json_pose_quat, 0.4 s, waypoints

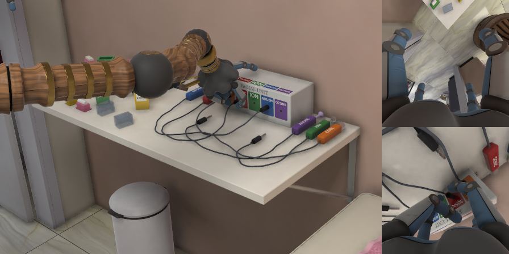R 999 -213 934, 50 0 -86, 86 1 50, 84, tips 0 35 122, 22 1 178, 0 139 161, -21 0 177. L 662 543 1244, 0 0 -100, 0 -100 0, 195, tips 0 110 179, 110 0 179, 0 -110 179, -110 0 179. Base. Camera -385 -1433 1783, 62 64 -45, 69 -72 -7
{"right": {"position": [0.999, -0.213, 0.934], "rotation": [0.185, 0.680, 0.685, 0.184], "gripper": 0.084, "thumb": [0.000, 0.035, 0.122], "index": [0.022, 0.001, 0.178], "middle": [0.000, 0.139, 0.161], "ring": [-0.021, 0.000, 0.177]}, "left": {"position": [0.662, 0.543, 1.244], "rotation": [0.000, 1.000, 0.000, -0.001], "gripper": 0.195, "thumb": [0.000, 0.110, 0.179], "index": [0.110, 0.000, 0.179], "middle": [0.000, -0.110, 0.179], "ring": [-0.110, 0.000, 0.179]}, "base": [0.000, 0.000, 0.000]}

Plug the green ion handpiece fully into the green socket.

{"right": {"position": [0.990, -0.213, 0.943], "gripper": 0.085, "index": [0.022, 0.001, 0.179], "middle": [0.000, 0.140, 0.160], "ring": [-0.022, 0.000, 0.178]}, "left": {"position": [0.663, 0.543, 1.244]}}
